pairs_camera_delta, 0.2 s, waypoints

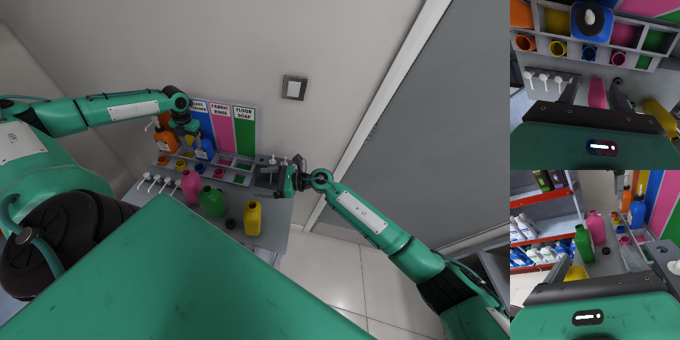R 21 42 648, -93 3 37, 23 -74 63, 100. L -274 -112 768, 0 64 77, 96 22 -18, 60. Base. Camera 738, 0 -65 -76

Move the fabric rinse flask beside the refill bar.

R: position x=-24 y=-36 z=-31 rotation rx=+0.0 ry=-0.7 rz=-1.6 | L: position x=+0 y=+45 z=-33 rotation rx=+0.0 ry=+0.6 rz=+0.6 | base forward=+0 left=+0 turn_left=+0.0
